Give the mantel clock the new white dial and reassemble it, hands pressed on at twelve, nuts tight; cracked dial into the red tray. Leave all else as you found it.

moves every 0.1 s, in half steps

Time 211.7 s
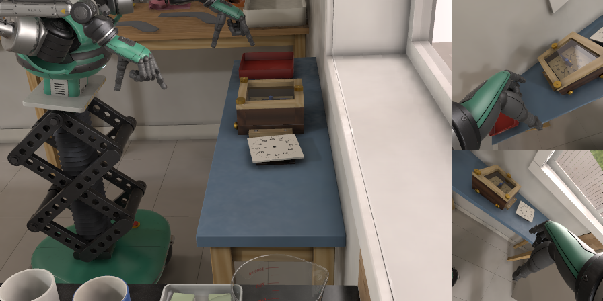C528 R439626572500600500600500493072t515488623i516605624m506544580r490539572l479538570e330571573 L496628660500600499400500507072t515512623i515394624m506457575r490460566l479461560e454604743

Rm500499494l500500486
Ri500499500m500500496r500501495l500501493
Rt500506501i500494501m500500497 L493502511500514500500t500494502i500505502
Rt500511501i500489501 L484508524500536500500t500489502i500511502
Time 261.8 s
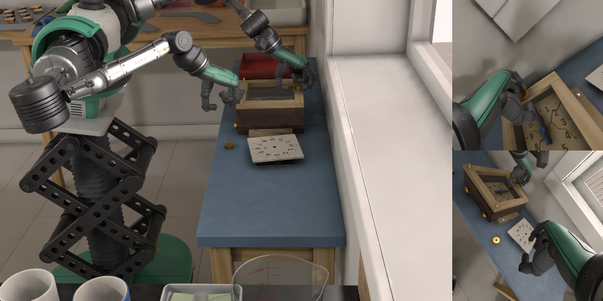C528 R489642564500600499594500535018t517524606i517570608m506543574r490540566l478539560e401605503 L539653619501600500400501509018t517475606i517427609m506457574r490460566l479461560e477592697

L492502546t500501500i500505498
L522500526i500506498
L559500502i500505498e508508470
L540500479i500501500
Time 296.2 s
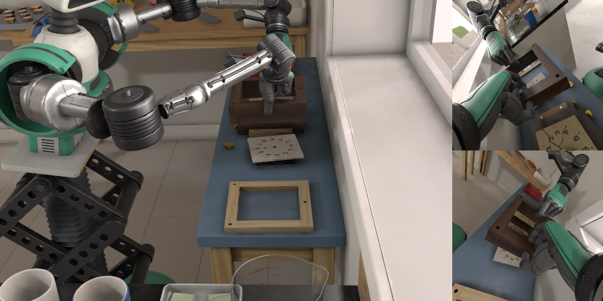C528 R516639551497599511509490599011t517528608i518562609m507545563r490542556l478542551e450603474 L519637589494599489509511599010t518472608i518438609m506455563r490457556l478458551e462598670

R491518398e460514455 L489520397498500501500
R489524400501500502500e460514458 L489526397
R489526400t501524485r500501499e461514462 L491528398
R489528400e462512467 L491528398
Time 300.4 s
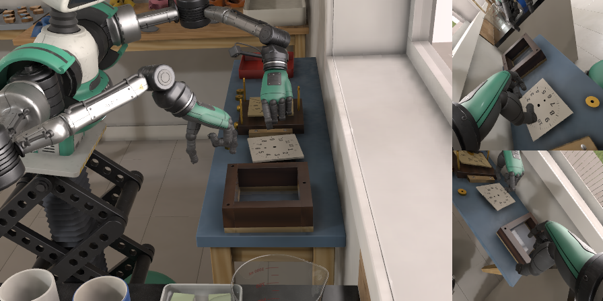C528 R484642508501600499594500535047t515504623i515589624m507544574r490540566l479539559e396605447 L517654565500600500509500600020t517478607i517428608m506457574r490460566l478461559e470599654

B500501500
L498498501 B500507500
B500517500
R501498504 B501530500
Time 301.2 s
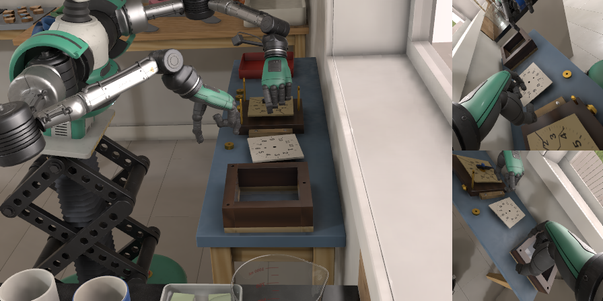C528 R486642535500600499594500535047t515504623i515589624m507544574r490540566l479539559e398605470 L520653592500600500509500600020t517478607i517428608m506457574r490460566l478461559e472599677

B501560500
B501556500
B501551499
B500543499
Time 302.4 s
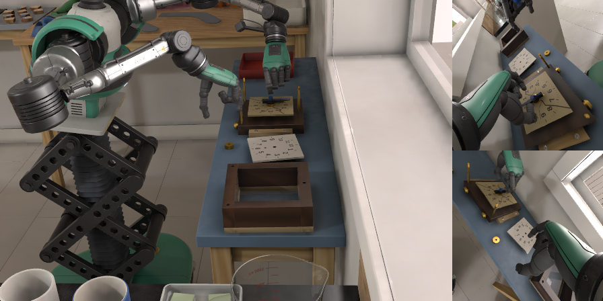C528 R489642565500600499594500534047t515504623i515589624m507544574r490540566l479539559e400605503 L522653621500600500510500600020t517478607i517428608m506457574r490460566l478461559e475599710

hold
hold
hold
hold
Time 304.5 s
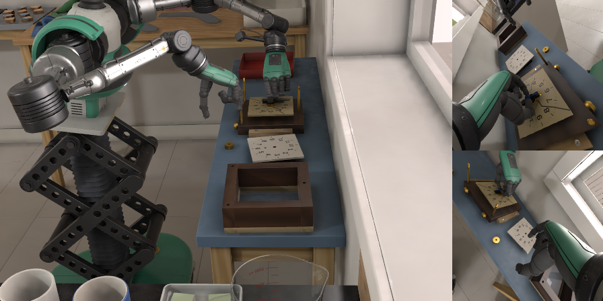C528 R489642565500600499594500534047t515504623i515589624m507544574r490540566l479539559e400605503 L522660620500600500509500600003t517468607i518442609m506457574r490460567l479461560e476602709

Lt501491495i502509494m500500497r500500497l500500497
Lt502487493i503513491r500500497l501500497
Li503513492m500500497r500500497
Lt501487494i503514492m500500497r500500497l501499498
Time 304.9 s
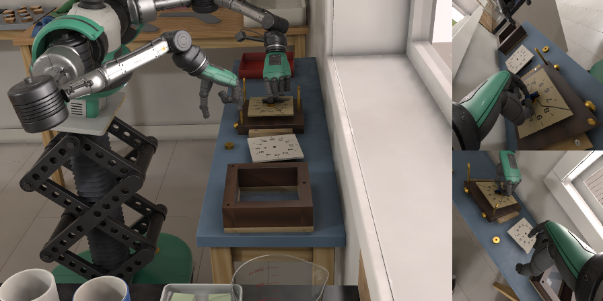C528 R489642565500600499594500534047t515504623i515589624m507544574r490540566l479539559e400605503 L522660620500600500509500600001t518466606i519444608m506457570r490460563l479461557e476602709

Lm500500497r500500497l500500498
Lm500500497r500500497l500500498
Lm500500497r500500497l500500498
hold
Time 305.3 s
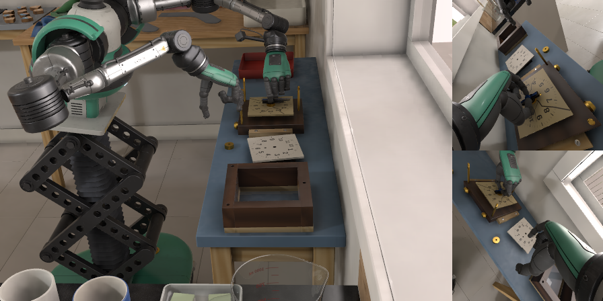C528 R489642565500600499594500534047t515504623i515589624m507544574r490540566l479539559e400605503 L522660620500600500509500600001t517466606i519444608m506457566r490460559l479460553e476602709

Lt502487493m500500497r500499497l500499498
hold
L500496500
L498494501m500499498r499499499l500499499
L500492500
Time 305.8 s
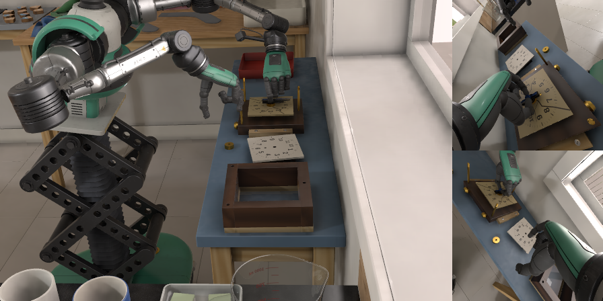C528 R489642565500600499594500534047t515504623i515589624m507544574r490540566l479539559e400605503 L522660620500600500509500600001t518466606i518444608m506456563r490459557l478459552e476602709

L500490500
L500488500i503513491m500499500r500498499
L498490501
L498492501
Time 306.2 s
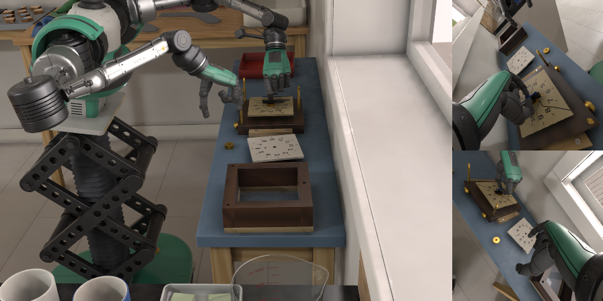C528 R489642565500600499594500534047t515504623i515589624m507544574r490540566l479539559e400605503 L522658620500600500509500600001t518466606i518444608m506455563r490457556l478459551e476602709

L500492500
hold
hold
hold
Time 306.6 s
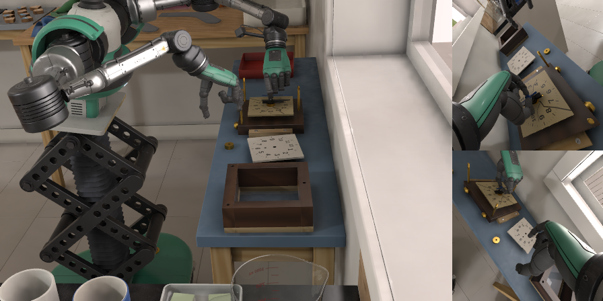C528 R489642565500600499594500534047t515504623i515589624m507544574r490540566l479539559e400605503 L522657620500600500509500600001t518466606i518444608m506455563r490457556l478459551e476601709

L499482508500498500500t501490495i503511493
L500466521499494498500t500492496i502509494e489478525
L503470557499482498500t500493497e478476552
L506488591498470501500t500494497i501507495e462486582
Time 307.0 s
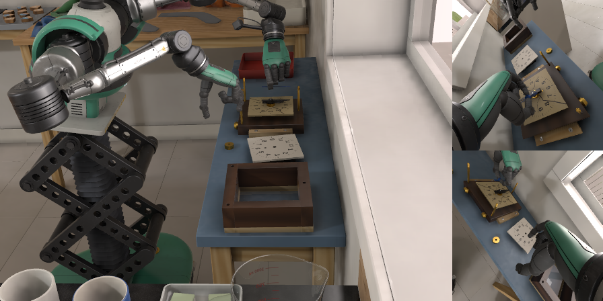C528 R489642564500600499594500534047t515504623i515589624m507544574r490540566l479539559e400605503 L522652628501600500500500600001t517466606i519444608m506455563r490457556l478459551e473598715

L507498611498464501500t501495497i501507496e452490589
L507500614501462502500i501506496e446490585
L506502613501462502500t500496498e442498580
L506510610500462500500t500496498e441504573
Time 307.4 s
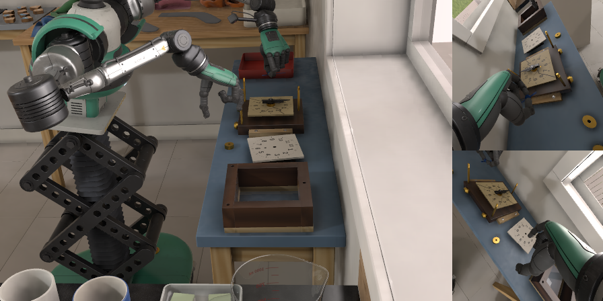C528 R489642565500600499594500534047t515504623i515589624m507544574r490540566l479539559e400604503 L524653652501600499472501596001t518466606i519444608m506455563r490457556l478459551e462596733

L506528607500464500500e442512564
L509536604500466500500i501505497e449514551
L507548601501468502500e452518543
L506554597501468502500t500497498e453518537
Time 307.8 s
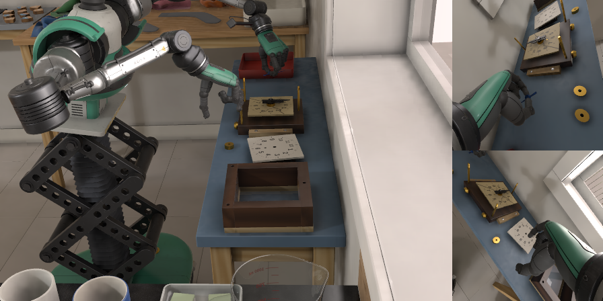C528 R489642565500600499594500534047t515504623i515589624m507544574r490540566l479539559e400605503 L526662673500600499449501586001t518466606i518444608m506455563r490457556l478459551e450600745

L504552588500470500500e458516530
L505548577502474499500
L503552550503484500500
L502548524
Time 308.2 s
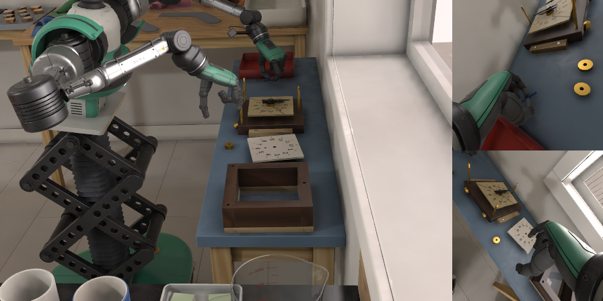C528 R489642565500600499594500534047t515504623i515589624m507544574r490540566l479539559e400604503 L526672687500600499437501577001t518466606i518444608m506455563r490457556l478459551e443603750

L501538507500498500500
L501526502
L499512498
L499504498
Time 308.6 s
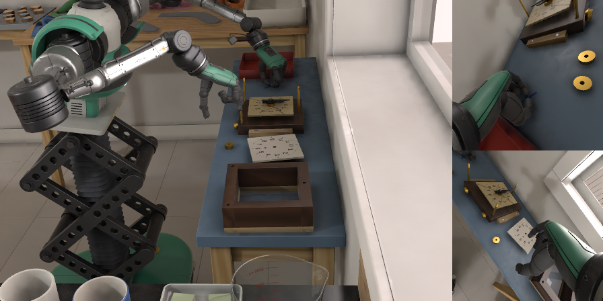C528 R489642565500600499594500534047t515504623i515589624m507544574r490540566l479539559e400604503 L527677687501600499436501577001t518466606i519444608m506455563r490457556l478459551e444605750

hold
hold
Lt500498499i500503498
Lt500499500i500500501
L500498500t500501500i500499500
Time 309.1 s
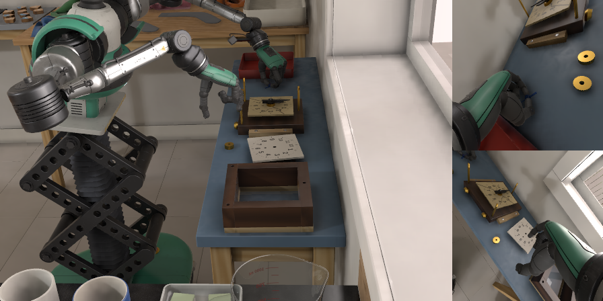C528 R489642565500600499594500534047t515504623i515589624m507544574r490540566l479539559e400604503 L527677687501600499436501577002t518466606i518443608m506455563r490457556l478459551e444605750

Lt500502500i500498500
Lt500503500i500498500
L500496500t500503500i500497499
L500484494500502500500t500506500i499492499m500501504r500502504l500501502
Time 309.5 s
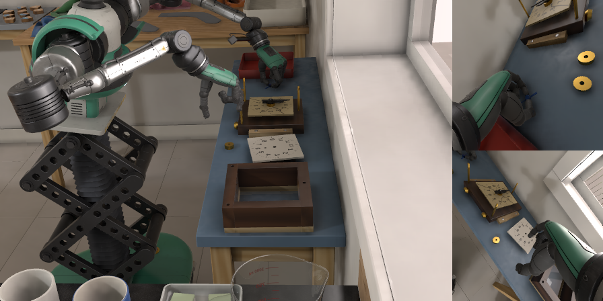C528 R489642565500600499594500534047t515504623i515589624m507544574r490540566l479539559e400604503 L527676687501600499436501577007t518470606i518440608m506455563r490457556l478459551e444605750

L500468484500504500500t500504500m500500506r500501503l501502505
L499456459500514500500i499495500m500500506r500502507l500501504
L500450435500522500500m500500506e532482479
L501446421500528500500m500501505r500500504l500500502e542478470
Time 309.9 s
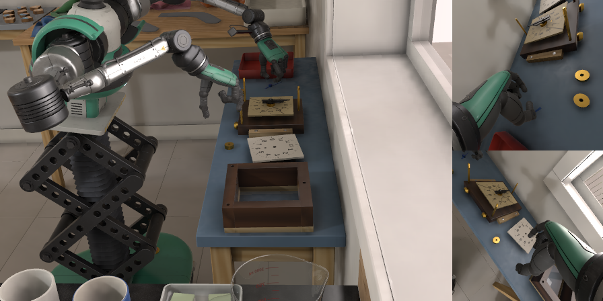C528 R489642565500600499594500534047t515504623i515589624m507544574r490540566l479539559e400605503 L527667677501600499446501584013t518473606i517434607m506456571r490459563l478460556e447602747

L502444415500530500500m500501504r500500502e546480464
L499442412500530500500r500500502e545478460
L498444410500530500500l500500502
L498454408500530500500r500500502
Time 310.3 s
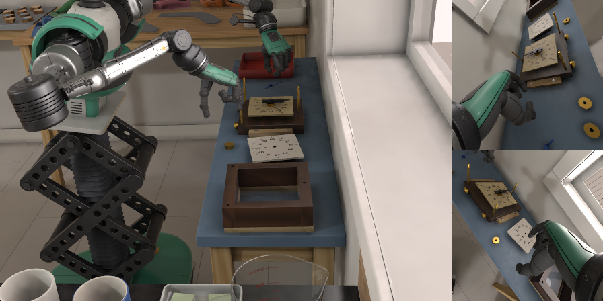C528 R489641565500600499594500534047t515504623i515589624m507544574r490540566l479539559e400604503 L526655659501600500466501594013t518473606i517434607m506457574r490459565l478460558e457598739

L500470403500532500500
L502482399500534500500l501500501e554496431
L502494397500536500500e555500420
L501498395499536498500l501501501e552506415
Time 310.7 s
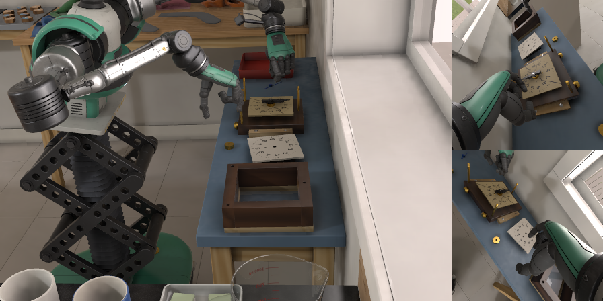C528 R489642565500600499594500534047t515504623i515589624m507544574r490540566l479539559e400604503 L527652637500600500490500600013t518473606i517434607m506457574r490459566l479460559e468597724

L499498399497534500500e546510412
L497508419500528500500
L498512442500520500500
L498510470499510498500
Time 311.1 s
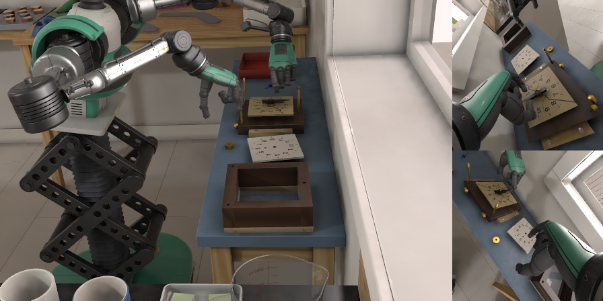C528 R489642564500600499594500534047t515504623i515589624m507544574r490540566l479539559e400605503 L526654621500600500509500600013t518473606i517434607m506457574r490459567l479461560e476600709

hold
hold
hold
hold
hold
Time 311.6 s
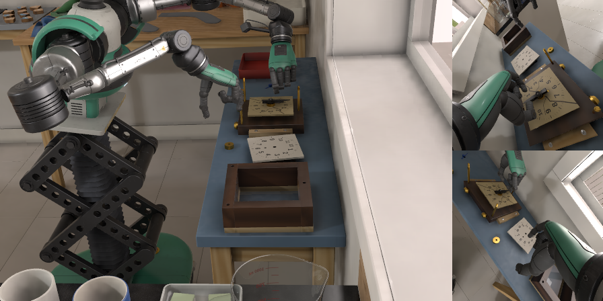C528 R489642565500600499594500534047t515504623i515589624m507544574r490540566l479539559e400605503 L526654621501600499509501600013t518473606i517434607m506457574r490459567l479461560e476600708

L500518494
L501536492
L499540490501500502500
L499530493
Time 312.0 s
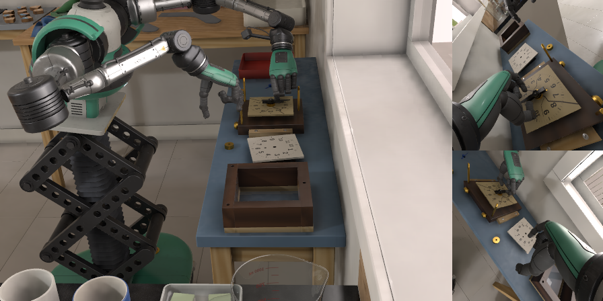C528 R489642565500600499594500534047t515504623i515589624m507544574r490540566l479539559e400605503 L526660620500600499509501600013t518473606i517434607m506457574r490459567l479461560e477603706

L499522496
L500516500
L500510500
hold
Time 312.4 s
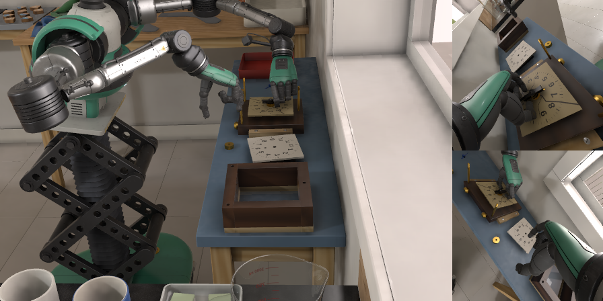C528 R489642565500600499594500534047t515504623i515589624m507544574r490540566l479539559e400605503 L526664619500600500509500600013t518473606i517434607m506457574r490459567l479461560e477605705

hold
hold
Lt500495500i501505500
hold
hold
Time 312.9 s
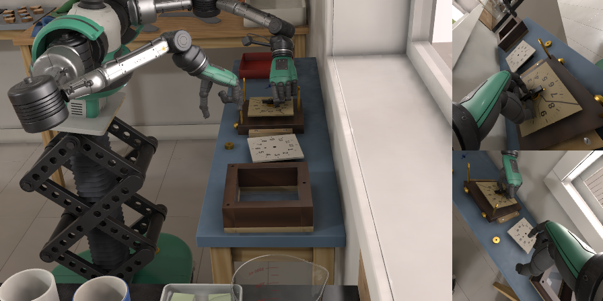C528 R489642565500600499594500534047t515504623i515589624m507544574r490540566l479539559e400605503 L526664619500600500509500600007t518469606i518438608m506457574r490459567l479461560e477605705

Lt500498500i500505500
hold
Lt499503500i500505500
Lt500504500i501505500
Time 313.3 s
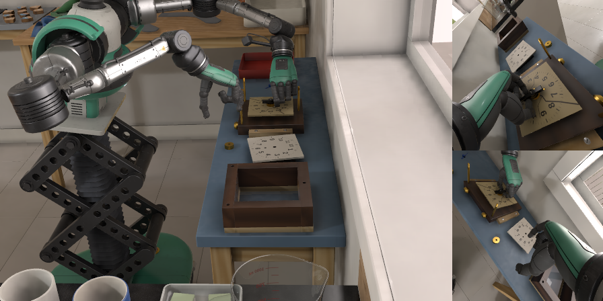C528 R489642565500600499594500534047t515504623i515589624m507544574r490540566l479539559e400605503 L526664619500600500509500600005t517470606i518442608m506457574r490459567l479461560e477605705

Lt501496498i501504498r500500499l500500499
Lt502484493i503512492m500500498r500500497l500500498
Lt503475487i504519485m500500497l501500497
Lt503476486i505520484m500500497r500500497
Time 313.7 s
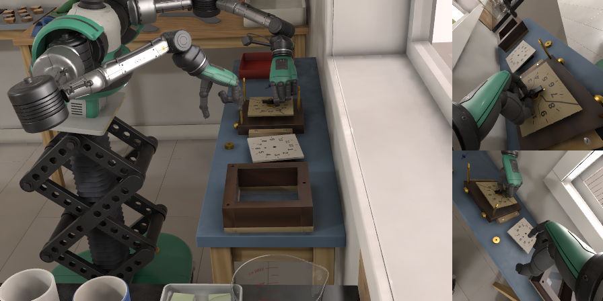C528 R489642565500600499594500534047t515504623i515589624m507544574r490540566l479539559e400605503 L526663619500600499509501600000t518465605i519444606m506456572r490459564l479461557e477605705

Lt503477487i505521485m500500497r500500497l501499497
Lt502480489i504519488m500500497r500500497
Lt502483491i504517490m500500497r500500497l500500498
Lt501486492i503515491m500500497r500500497l500500498
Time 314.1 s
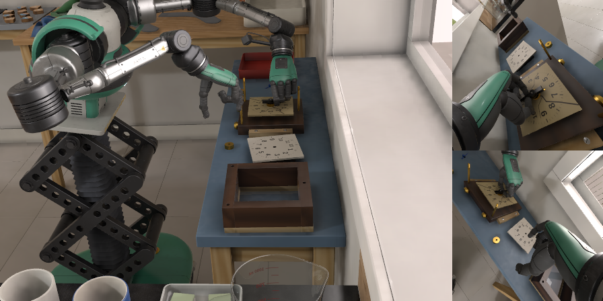C528 R489642565500600499594500534047t515504623i515589624m507544574r490540566l479539559e400605503 L526663619500600499509500600000t518464606i519444607m507456568r490460560l479461555e477605706

Lt501489494i503512493m500500497r500499498l500499498
Lt501492496i502510494m500499499l500499499
L500504500t500495497i501507496l500499501
L500500500t500498499i501504498m500500502r500500501l500500502
L500498500t500499500i501503499m500501503r500500502
L500494500m500501503r500500503l500501502
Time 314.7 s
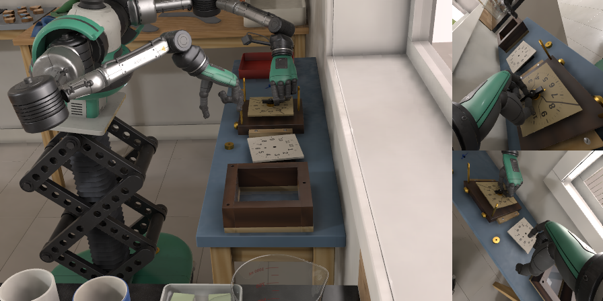C528 R489642565500600499594500534047t515504623i515589624m507544574r490540566l479539559e400605503 L526663619500600500509500600000t518465606i519444608m507457568r490459560l479460555e477605706

L500492500m500500503
L501490502i500503498l500501502
L501488502
L501486502e498490501
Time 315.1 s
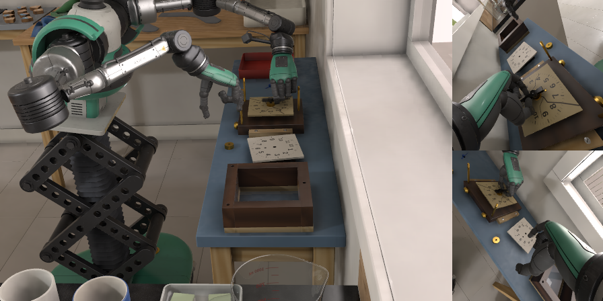C528 R489642565500600499594500534047t515504623i515589624m507544574r490540566l479539559e400605503 L526661619500600500509500600000t518466606i519445608m507456571r490459562l478461557e477604706

L501490502e500488497
L500492500
L500490500
L497490500
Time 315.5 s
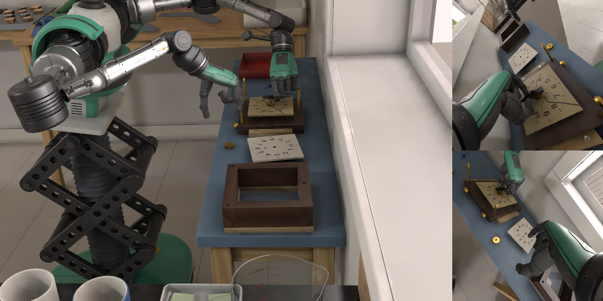C528 R489642565500600499594500534047t515504623i515589624m507544574r490540566l479539559e400604503 L526660619500600500509500600000t518466607i519445608m507456571r490459562l478461557e477602705

L498486501
L500484500
L500486500
hold
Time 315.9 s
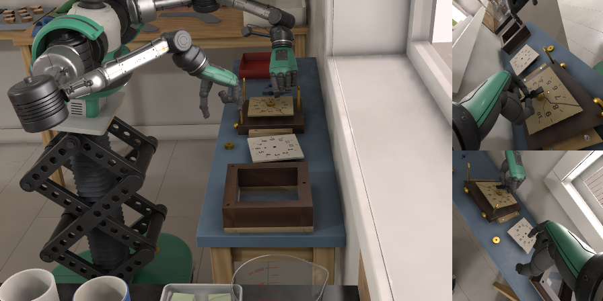C528 R489642565500600499594500534047t515504623i515589624m507544574r490540566l479539559e400604503 L526657619500600500509500600000t518466607i519445608m507456571r490459562l478461557e477601706

hold
hold
L502482522t500498498i501502499r500501501
L506468547
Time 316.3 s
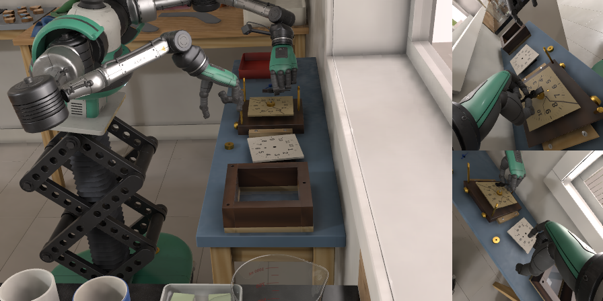C528 R489642564500600499594500534047t515504623i515589624m507544574r490540566l479539559e400604503 L527654622500600500509500600000t518466606i519444608m507456571r490459563l478461557e476601707

L510472578i500502499
L510490596m500500499r499500499l501499499e478496558
L514500603e473498559
L512502602e476502552
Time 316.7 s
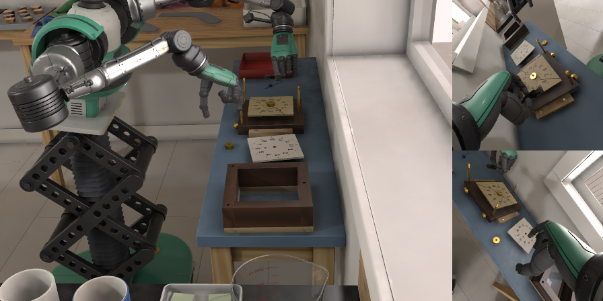C528 R489642565500600499594500534047t515504623i515589624m507544574r490540566l479539559e400604503 L529652642501600499509501600000t518466606i519444608m507456570r490460562l479460556e472600718

L511516598m500500499r500499499l500500499
L512532589
L509558570m500500498r500499498l500500499
L507576549
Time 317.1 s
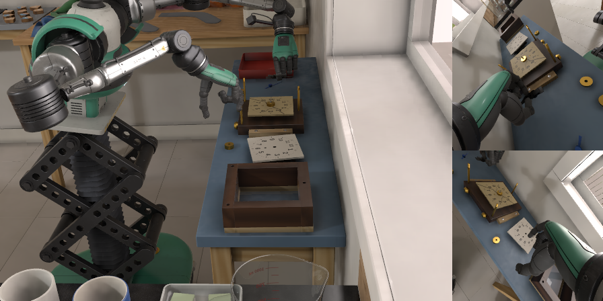C528 R489642565500600499594500534047t515504623i515589624m507544574r490540566l479539559e400604503 L532661659500600499509501600001t518466606i519444608m507456568r490459561l478460555e467604727

L504576530l500500499e497526505
L503562516
L501546507r500500499
L498538501
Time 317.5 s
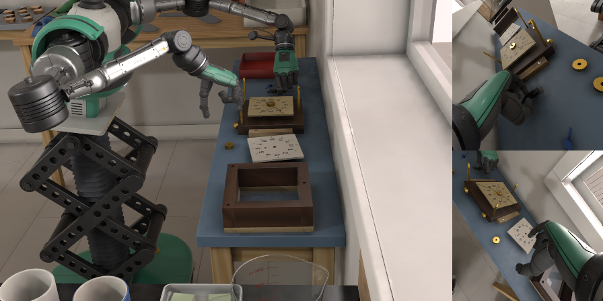C528 R489642565500600499594500534047t515504623i515589624m507544574r490540566l479539559e400605503 L532674662500600500509500600001t518466606i519444608m507456568r490459560l478460555e467610727

L499528498m500500499
L499522498l501499499
L500512500
hold
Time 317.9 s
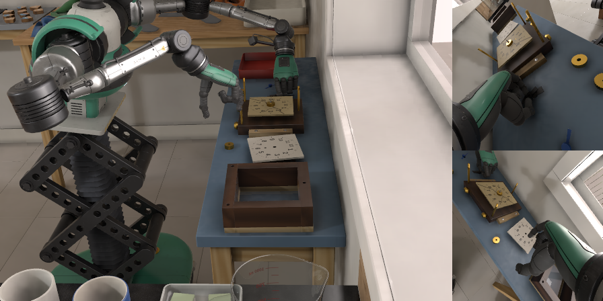C528 R489642565500600499594500534047t515504623i515589624m507544574r490540566l479539559e400604503 L532677662500600499509501600001t518466606i519443608m507456567r490458559l479459554e467612727

hold
hold
L500504500499500496500t500499499i500502499
L498504501501500492500t499500500i500501500
